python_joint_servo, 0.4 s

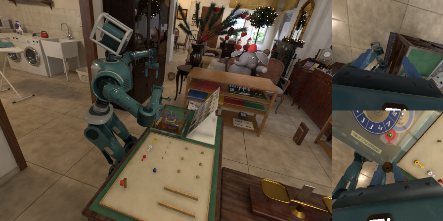R joints 75 46 -79 129 -98 95 55, 335 -139 106, -1 2 -100, 45 -89 -2, 27. L joints 142 88 -119 128 -74 107 110, 299 360 240, 0 0 -100, 92 -38 0, 86. Torso joints 365. Base. Camera 281 -1164 714, 10 88 -47, 99 -7 9
right.servo_j([1.306, 0.794, -1.382, 2.250, -1.709, 1.664, 0.966])
right.gripper.move(0.027)
left.servo_j([2.481, 1.540, -2.080, 2.240, -1.290, 1.865, 1.916])
left.gripper.move(0.086)
torso.move(0.365)
base.move(0.000, 0.000, 0.000)

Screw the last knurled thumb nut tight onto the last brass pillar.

right.servo_j([1.260, 0.791, -1.329, 2.248, -1.717, 1.693, 1.862])
right.gripper.move(0.000)
left.servo_j([2.481, 1.541, -2.079, 2.241, -1.290, 1.865, 1.917])
